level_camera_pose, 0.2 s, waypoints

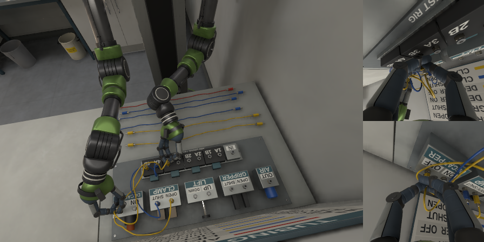R -248 607 14, 18 86 -48, 74 20 64, 0, tips 0 -3 142, 12 -1 142, -12 10 146. L -77 636 184, -13 70 -70, 85 -28 -44, 0, tips 0 5 142, 12 7 142, -12 -11 146. Base. Camera 707, -4 87 48, 100 5 0
R438652254518586452574520564000t500500500i500500500m500500500 L481659296487570430585472456000t500500500i500500500m500500500 B500500500

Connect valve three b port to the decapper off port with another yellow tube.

R438652254518586453574520564000t500509494i500501498m500487494 Lt500497498i500502499m500504499
